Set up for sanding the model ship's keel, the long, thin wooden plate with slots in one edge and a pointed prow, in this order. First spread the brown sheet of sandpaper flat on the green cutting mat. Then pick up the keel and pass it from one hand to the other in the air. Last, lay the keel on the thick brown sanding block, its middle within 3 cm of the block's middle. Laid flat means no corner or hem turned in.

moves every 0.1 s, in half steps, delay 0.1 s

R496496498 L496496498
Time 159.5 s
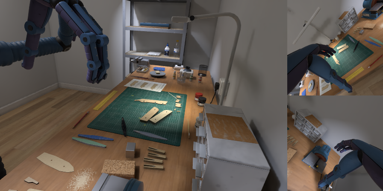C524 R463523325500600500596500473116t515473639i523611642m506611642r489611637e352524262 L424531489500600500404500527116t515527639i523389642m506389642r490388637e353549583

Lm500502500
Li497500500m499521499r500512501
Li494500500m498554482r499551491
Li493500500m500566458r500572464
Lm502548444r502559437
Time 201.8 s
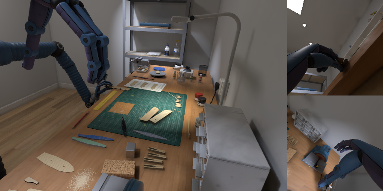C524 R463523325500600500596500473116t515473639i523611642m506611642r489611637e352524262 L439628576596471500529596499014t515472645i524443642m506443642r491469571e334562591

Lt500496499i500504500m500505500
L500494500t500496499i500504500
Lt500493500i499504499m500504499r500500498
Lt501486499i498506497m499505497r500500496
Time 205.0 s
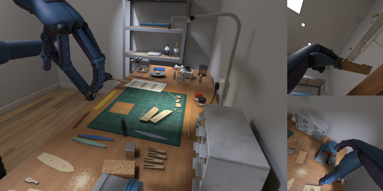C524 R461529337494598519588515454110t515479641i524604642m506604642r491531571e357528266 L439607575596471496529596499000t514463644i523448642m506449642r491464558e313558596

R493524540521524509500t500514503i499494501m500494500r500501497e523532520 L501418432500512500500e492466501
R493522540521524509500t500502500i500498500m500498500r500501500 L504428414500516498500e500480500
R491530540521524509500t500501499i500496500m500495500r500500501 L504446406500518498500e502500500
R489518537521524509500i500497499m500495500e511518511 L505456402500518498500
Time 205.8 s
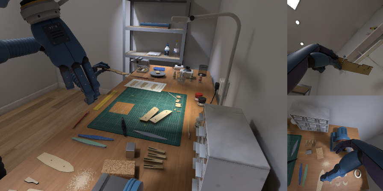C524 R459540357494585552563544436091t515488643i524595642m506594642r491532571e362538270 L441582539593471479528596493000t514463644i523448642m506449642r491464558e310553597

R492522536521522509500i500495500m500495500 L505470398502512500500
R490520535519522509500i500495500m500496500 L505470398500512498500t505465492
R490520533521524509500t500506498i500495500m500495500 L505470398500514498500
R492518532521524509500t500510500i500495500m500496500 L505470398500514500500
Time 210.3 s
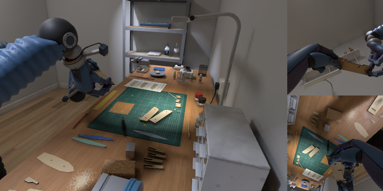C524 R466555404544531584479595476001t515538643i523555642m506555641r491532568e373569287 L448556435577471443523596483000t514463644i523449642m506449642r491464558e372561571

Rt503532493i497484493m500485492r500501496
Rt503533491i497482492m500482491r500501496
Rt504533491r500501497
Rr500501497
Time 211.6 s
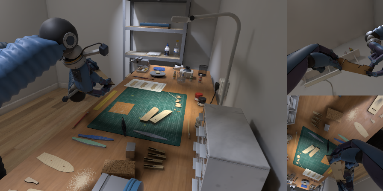C524 R466555404544531584479595476000t515540643i523554642m508554641r491535557e373569287 L448556435577471443523596482004t514466644i523447643m507447643r491464558e372561571

Lt500505500i500495499m500495499r500501501
Lt500507501i500496500m500496500r500502506
Lt500507500m500498500r500504508
Lr500503508
L496496500t500504500i501498500m500498500r500502506
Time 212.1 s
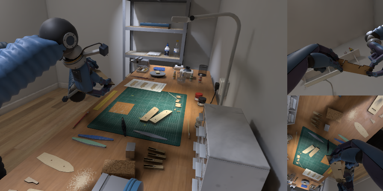C524 R466555404544531584479595476000t515540643i523554642m509554642r491536557e373569287 L448556435577471443523596482015t514473644i523442642m507443642r491467563e372561571

Lt500503500i501499500
Rt505534491 Lr500500502
L494496500t500502500i500499500m500499500r500500501
L481496511m500499500r500500501
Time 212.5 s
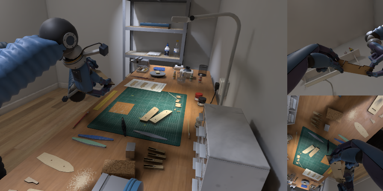C524 R466555404544531584479595476000t515540643i523554642m509555642r491536557e373569287 L448556435577471444523596482019t514475644i524441642m507441642r491469569e372561571

R496496500500502500500 L464494522
R494502498500508500500 L452494533t500504500i500497500m500497500
R490508495502514502500 L445496536t500502500i500498500m500499500
R489514491502522504500 L452496531t500504500i500497500m500497500
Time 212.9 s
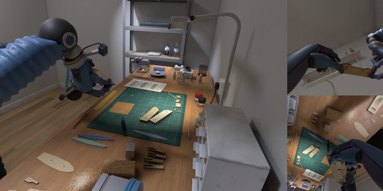C524 R466556404546531583479595476000t515540643i523554642m509554642r491536557e373570287 L441556440577471444523596482023t514477644i524440642m507439642r491469570e365561576

R489518491502528506500 L464496522i500498500
R489520489501532508500 L481496511
R487522491501534508500t506534492i497483493m497481490 L492496503
R487522491502534506500
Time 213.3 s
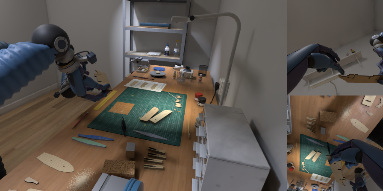C524 R465560402560533573470594483000t515540643i523554642m509555642r491536557e371571284 L434556445577471444523596483029t514481644i524436642m507436642r491469570e357561581

R484522493502534506500 L498496498
R484522493502534506500
R487522491501534508500
R489522491501534508500
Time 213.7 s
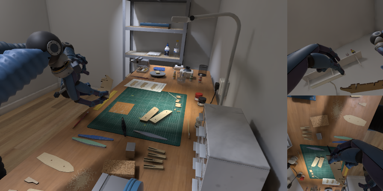C524 R463566400575535556463592492000t516540644i524554642m509554642r491536557e370573283 L434556445577471444523596482030t514481644i524436642m507436642r491469570e357561581

R488522493502534506500
R488522495500534506500
R488522493501534508500
R488520493501534508500
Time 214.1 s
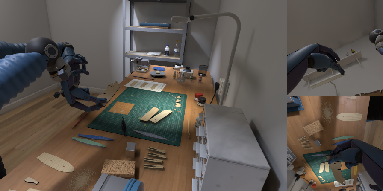C524 R462572397585539535457590504000t516540644i524554642m509554642r491536557e371574284 L434556445577471443523596482030t514481644i524436642m507436642r491469570e357561581

R488522493501534508500
R488520493502534506500
R490520493502534506500
R492518495502534506500
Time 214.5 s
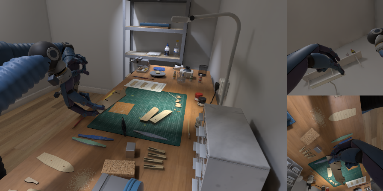C524 R460578395589544513455588516000t516540644i524554642m509554642r491536557e372575287 L434556445577471443523596482030t514481644i524436642m507436642r491469570e357561581

R492518495501534508500
R492516495501534508500
R492514495502534506500
R494514496500534506500e514490525
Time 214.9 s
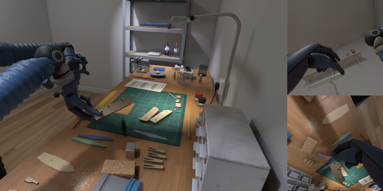C524 R459583392587549491456585529000t516540644i524554642m509554642r491536557e374576292 L434556445577471444523596482030t514481644i524436642m507436642r491469570e357561581

R494514496500534506500t506534490m496481489e515468519 Le504494498
R494512496502534506500e513458515
R496510496504534506500e513456517
R496514496503534508500m497482490e513458517
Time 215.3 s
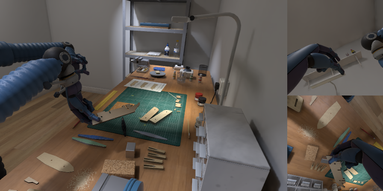C524 R458587391579552469461583540000t516540643i524554642m508554642r491536557e377570295 L434555445577471444523596482030t514481644i524436642m507436642r491469570e358560581

R494520494502530506500e509466513
R485542479500518504500m498483491e497498492
R476562464m500485492
R476564462
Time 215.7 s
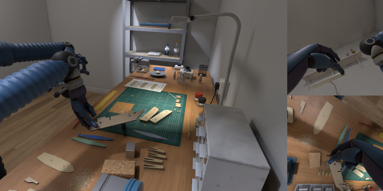C524 R456593388569556454467581548000t517540643i524555642m504552641r491536557e378564296 L434556445577471444523596482030t514481644i524436642m507436642r491469570e358560581

R482546471502500500500
R489522485t504534492
hold
hold
